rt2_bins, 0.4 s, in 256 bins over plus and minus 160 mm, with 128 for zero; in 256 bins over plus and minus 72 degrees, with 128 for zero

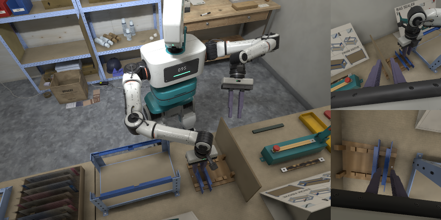R 560 -116 930, 0 0 -100, -18 -98 0, 28. L 488 92 1153, 66 -40 -64, -52 -86 1, 28. Base. Camera 877 -399 1835, -61 25 -75, 41 91 -4

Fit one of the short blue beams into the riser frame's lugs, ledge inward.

0 129 128 96 128 128 128 199 128 128 128 128 128 128 199 128 128 128
